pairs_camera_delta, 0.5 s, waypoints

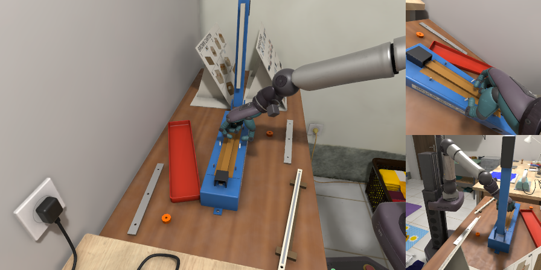R 107 17 827, -4 82 57, -97 -16 17, 16, tips 17 24 106, 17 67 108, 6 43 74, -10 41 66, -21 39 60. Base. Camera 596, -4 -81 -59

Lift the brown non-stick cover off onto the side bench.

position x=-24 y=+16 z=-1 rotation rx=+2.5 ry=+0.0 rz=-0.1 grip=-6 thumb thumb_x=+1 thumb_y=+3 thumb_z=+0 index index_x=+1 index_y=+0 index_z=-1 middle middle_x=+0 middle_y=+0 middle_z=+0 ring ring_x=+0 ring_y=+0 ring_z=+0 little little_x=+0 little_y=+0 little_z=-1 | base forward=+0 left=+0 turn_left=+0.0
